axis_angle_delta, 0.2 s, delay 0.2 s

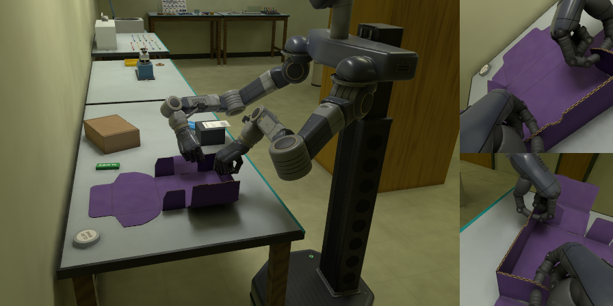R 465 -91 47, -41 -1 -91, -2 100 0, 0, tips 17 35 105, 20 53 108, 6 45 63, -10 43 56, -22 42 51. L 408 53 57, 0 -1 -100, -100 -1 0, 0, tips 18 -36 105, 20 -50 106, 6 -45 63, -10 -43 56, -22 -42 51. Base. Camera 677 1198 677, -22 -89 -41, -97 23 2

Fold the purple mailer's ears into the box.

right position: 2.4 -0.2 2.5; rotation: -0.58 -0.81 -0.11 0.5; gripper: 1.6; thumb: 0.0 -1.0 0.1; index: -0.2 1.5 0.0; middle: 0.0 -0.1 1.0; ring: 0.0 -0.3 0.8; little: 0.0 -0.1 0.4
left position: 0.1 0.0 -0.6; rotation: 0.47 0.83 0.31 0.4; gripper: 0.0; thumb: 0.1 -1.5 -0.8; index: 0.3 1.2 -0.7; middle: 0.0 0.0 0.0; ring: 0.0 -0.1 0.0; little: 0.0 0.0 0.0
base: 0.0 0.0 0.0
